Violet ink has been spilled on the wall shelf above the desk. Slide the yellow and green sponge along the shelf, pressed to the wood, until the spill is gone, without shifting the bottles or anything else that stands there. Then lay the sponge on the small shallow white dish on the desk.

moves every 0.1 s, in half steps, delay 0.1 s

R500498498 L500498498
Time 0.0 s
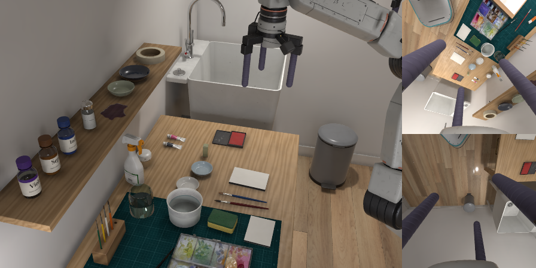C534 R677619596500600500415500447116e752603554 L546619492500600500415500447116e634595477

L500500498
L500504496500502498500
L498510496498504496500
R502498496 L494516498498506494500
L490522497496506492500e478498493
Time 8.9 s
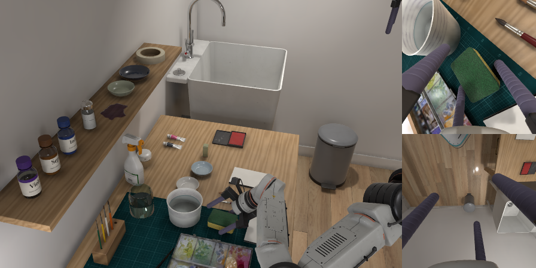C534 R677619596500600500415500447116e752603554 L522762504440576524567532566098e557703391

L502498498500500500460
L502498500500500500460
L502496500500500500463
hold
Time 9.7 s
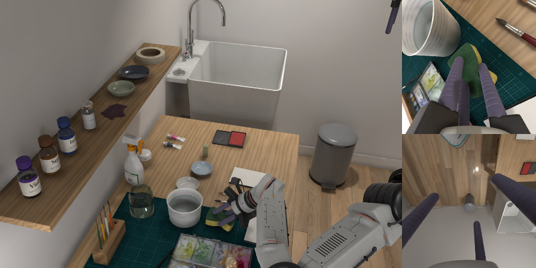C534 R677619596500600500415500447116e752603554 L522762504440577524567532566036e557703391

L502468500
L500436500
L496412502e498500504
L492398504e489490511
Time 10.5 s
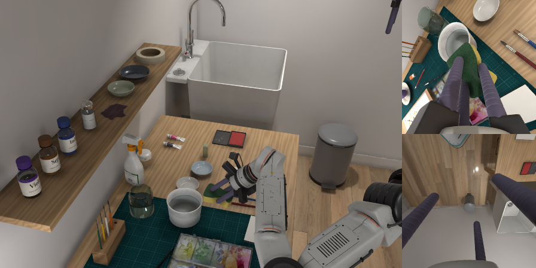C534 R677619596500600500415500447116e752603554 L518730506440577523566532568036e552695395

L469396514500494500500
L467396516
L465396518500496500500
L461398518500494502500
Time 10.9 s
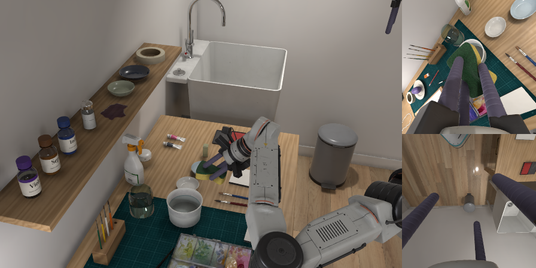C534 R677619596500600500415500447116e752603553 L510707509439577521564532570036e548679402

L459400518500494502500e488430537
L459400518500496502500
L455400520500496500500
L453398520502494502500
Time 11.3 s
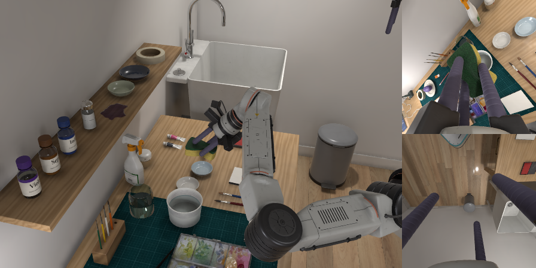C534 R677619596500600500415500447116e752603553 L500686513438577518561532572036e546664410

L453402520502494502500
L453404520500496502500
L449406519500496502500
L447410517500496502500
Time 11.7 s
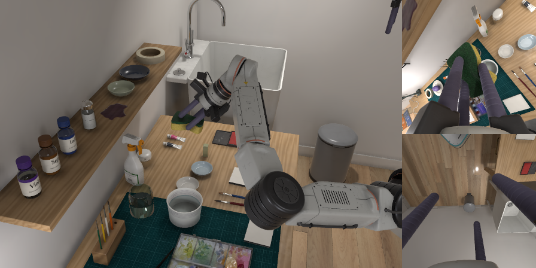C534 R677619596500600500415500447116e752603553 L489665518438577515558532575036e547649419

L445418515e505456554
L449430515502498502500
L453444512
L462456508
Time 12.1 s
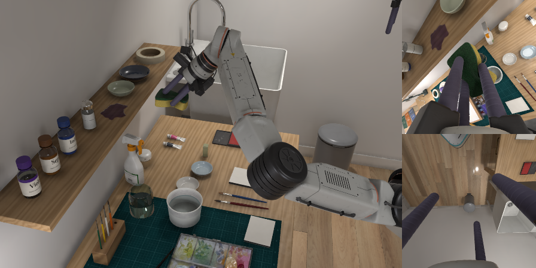C534 R677619596500600500415500447116e752604553 L477648522438577514557532576036e549640430

L478476503
L494488500
hold
hold
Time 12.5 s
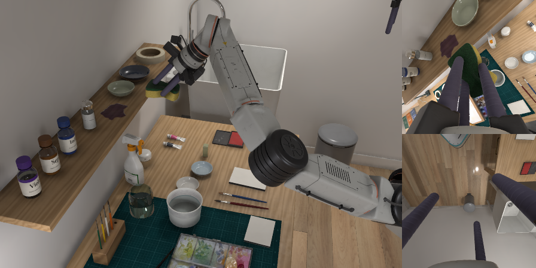C534 R677619596500600500415500447116e752603553 L472644523437576514556532576036e549638433

hold
L476498501
L448496503
R502500500 L430496504
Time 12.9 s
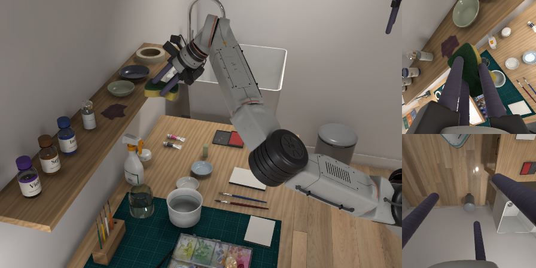C534 R677619596500600500415500447116e752603553 L469643523437576514556532576036e549638436

L422494504500500500500
L428494502
L440494503
L446494503500500502500
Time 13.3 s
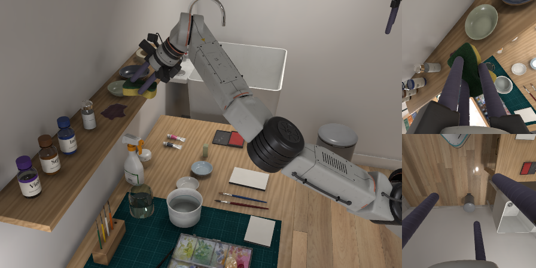C534 R676620596500600500415500447116e752604553 L452643524438577514557532576036e550637449

L448502503
L446520503
L454536502
L474544501
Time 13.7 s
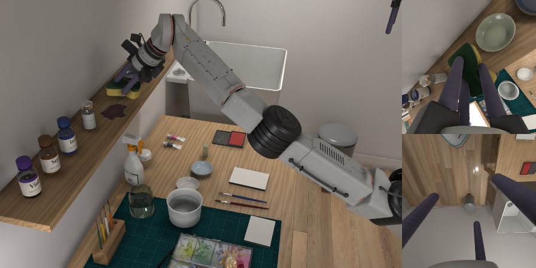C534 R677619596500600500415500447116e752604553 L440646525438577514557532576036e550639462

L492542498e481526483
L500534496e485522479
L504522498e491510489
Le496506500
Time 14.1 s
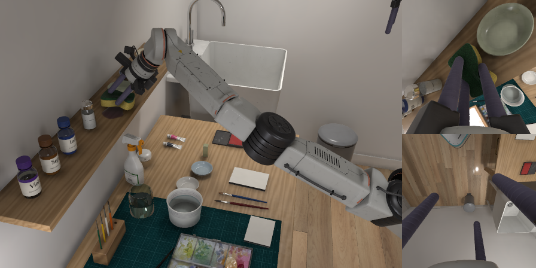C534 R677619596500600500415500447116e752604553 L437655525437577514556532576036e547643457

hold
hold
hold
L501502486
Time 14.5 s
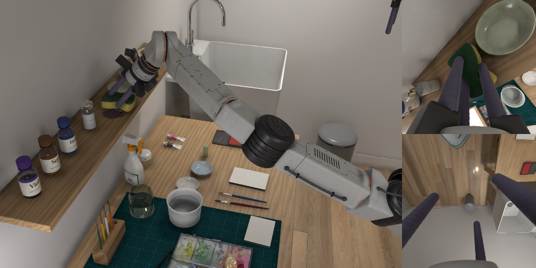C534 R677619596500600500415500447116e752604553 L437656525437577514556532576036e547643456

L499504474
L496502464
L494500460
L494500460
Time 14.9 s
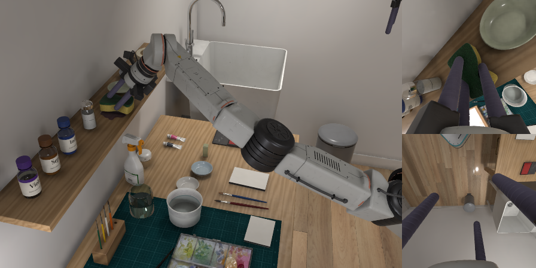C534 R677619596500600500415500447116e752604553 L436657520437576514556532576036e546644450

L492500458
L492498458
L494500458
L496498462
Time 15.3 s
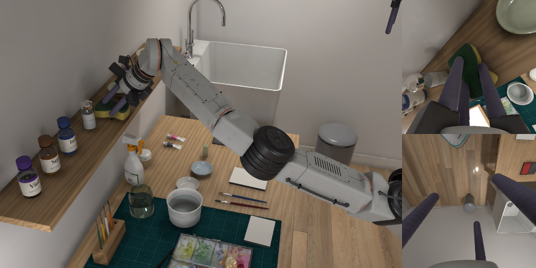C534 R677619596500600500415500447116e752604553 L434657511437577514556532576036e545645444

L496496470
L499480484
L506458496
L528442507500500500500
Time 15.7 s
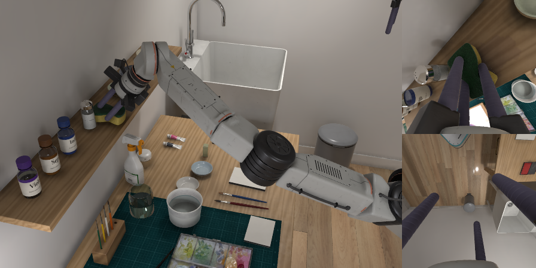C534 R676619596500600500415500447116e752604553 L433654506437577514556532576036e546644444

L547438514
L563456519
L573480524e502500470
L579494526e498506468
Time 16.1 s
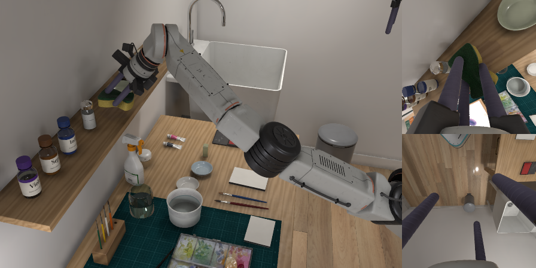C534 R677619596500600500415500447116e752604553 L443644510437577514556532576036e548640440

L585498528
L589498531
L583496528
L573496524
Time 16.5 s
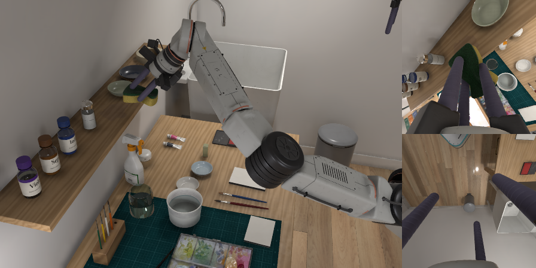C534 R677619596500600500415500447116e752603553 L461644516437576514556532576036e548640433

L559498519
L541500512
L522500505
L508498500
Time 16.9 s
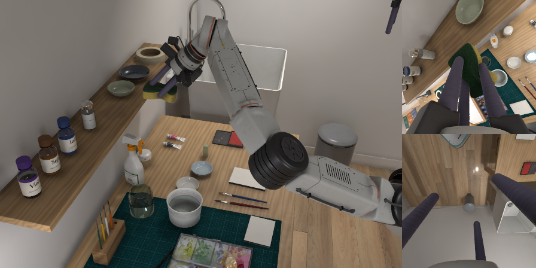C534 R677619596500600500415500447116e752604554 L472644520437576514556532576036e549639431

hold
hold
hold
hold
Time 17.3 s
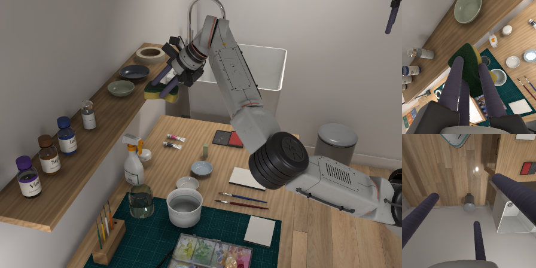C534 R677619596500600500415500447116e752604554 L472644520437577514556532576036e549639431

hold
L506496500
hold
hold
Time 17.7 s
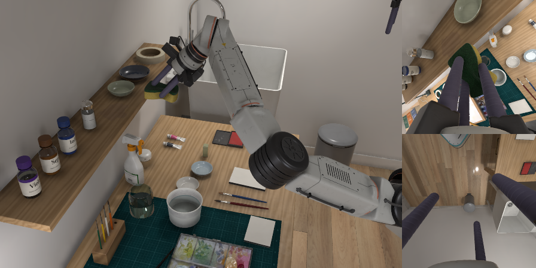C534 R677619596500600500415500447116e752604554 L472644520438577514556532576036e549638431

hold
L523508513e496506506
L543522528
L552542537
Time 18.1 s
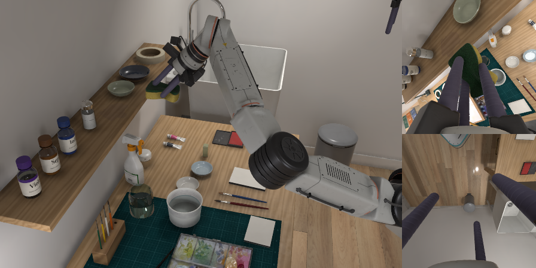C534 R677619596500600500415500447116e752603554 L475645522438577514556532576036e549639431

L554558541
L544574540
L534582538
L526590533e488524509
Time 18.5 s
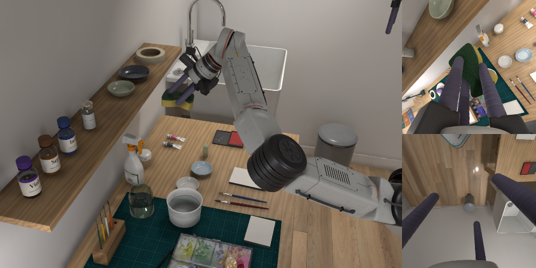C534 R677619596500600500415500447116e752603554 L485660531437576514556532576036e548642432

L520592531e485528511
L515594529e485530513
L509594524e487526513
L507594522
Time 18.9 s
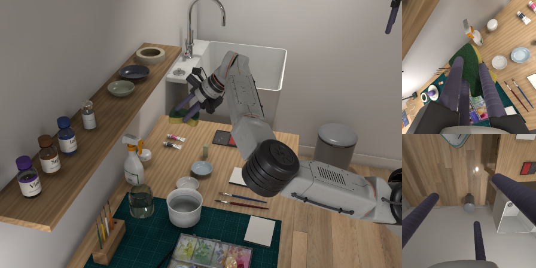C534 R677619596500600500415500447116e752604554 L488681538437577514556532576036e545648434

L507594522500502500500
L505594524
L505596524e489526525
L505596522
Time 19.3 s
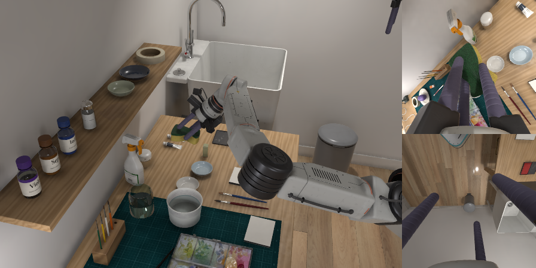C534 R677619596500600500415500447116e752603554 L489703544437577514557532576036e543652438

L505596520
L505592518
L505590516e492526530
L503582512e493528528
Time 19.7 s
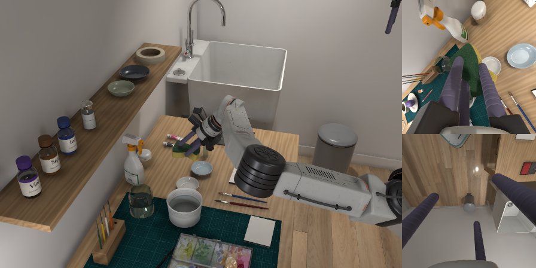C534 R677619596500600500415500447116e752604553 L490725548437577514557532576036e541657444

L504574508e495522524
L504560504e497516520
L504546502e497516516
L502524500
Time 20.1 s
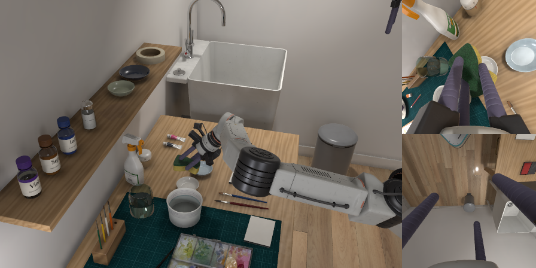C534 R677620596500600500415500447116e752604553 L490741550437577514557532576036e540661448

L502506500
hold
hold
L502516498
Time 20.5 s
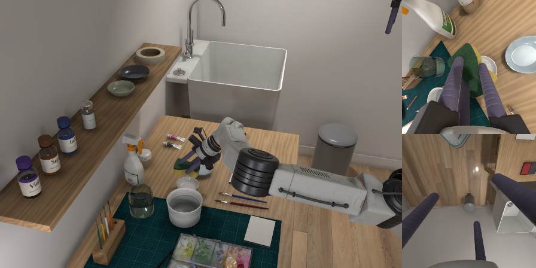C534 R677619596500600500415500447116e752604553 L490743550438577514557532576036e540662448

L502534498
L502542498
L502540498
L502536498
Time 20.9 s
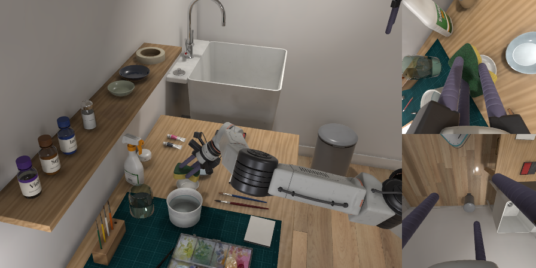C534 R677619596500600500415500447116e752604553 L490751550438577514557532576036e540664451

L502528498
L502522498e497516510
L502516498
L500508500
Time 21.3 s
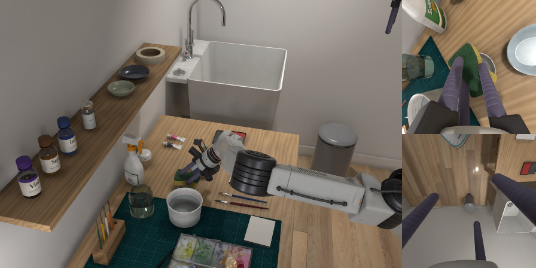C534 R677619596500600500415500447116e752603553 L490757550438577514557532576036e539666452

L502500500
hold
hold
L502498498
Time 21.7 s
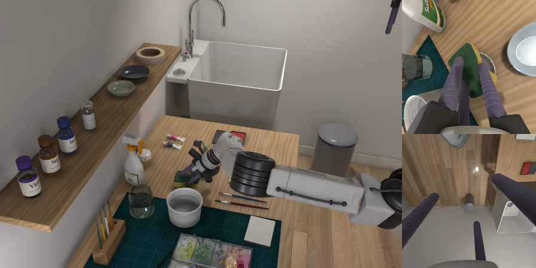C534 R677619596500600500415500447116e752604553 L490758550438577514557532576036e539666452

L502498498500500502540
L502498498500500502540
L502498500500500500540
L502498500500500500540
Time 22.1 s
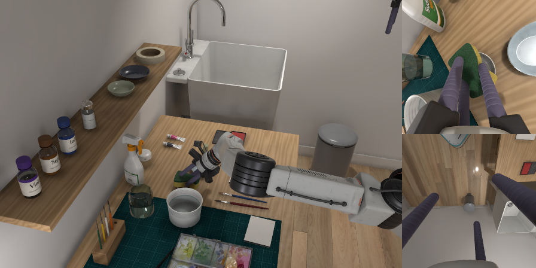C534 R677619596500600500415500447116e752604553 L490758550437576514557533576049e539666452

L502498498500500500528
hold
L502492500
L508476498
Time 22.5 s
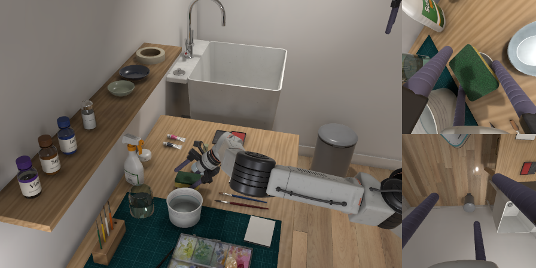C534 R677619596500600500415500447116e752604553 L490758550437577514557532576088e539666452

L514456497
L518440495
L524428495500500500513e503480480
L530422494e503480478
